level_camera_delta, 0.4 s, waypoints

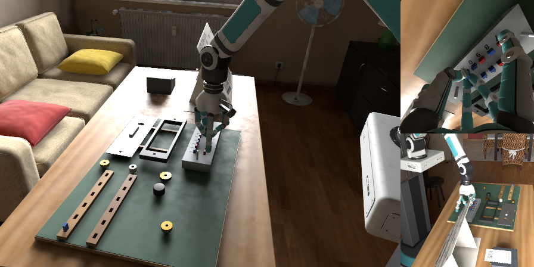R 59 526 854, 0 100 0, -93 1 37, 3, tips 0 -9 146, 89 -29 145, 6 8 147, -7 8 147, -90 -29 145. Base. Camera 591, 3 53 85, 100 -5 0

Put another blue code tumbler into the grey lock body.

R500506500500500500497t500509495i501500500m494494496r507492494l500500500 B500500500
